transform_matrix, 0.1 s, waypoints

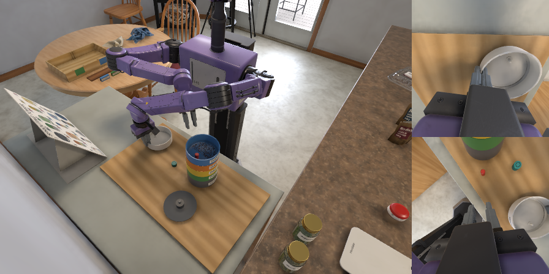R 318 44 117, 21 35 -91, 87 -50 0, 26. L 478 -96 48, 0 0 -100, -97 26 0, 4. Base. Camera 930 533 878, -57 -38 -73, -57 82 2
right matrix: 0.455 0.866 0.206 0.318 0.792 -0.499 0.351 0.044 0.407 0.003 -0.913 0.117; gripper: 0.026
left matrix: -0.259 -0.966 0.001 0.478 -0.966 0.259 0.001 -0.096 -0.001 0.000 -1.000 0.048; gripper: 0.004
base: 0.000 0.000 0.000

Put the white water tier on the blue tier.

right matrix: 0.459 0.864 0.207 0.319 0.790 -0.503 0.350 0.046 0.406 0.003 -0.914 0.116
left matrix: -0.267 -0.964 0.000 0.479 -0.964 0.267 0.002 -0.096 -0.002 0.001 -1.000 0.056; gripper: 0.000
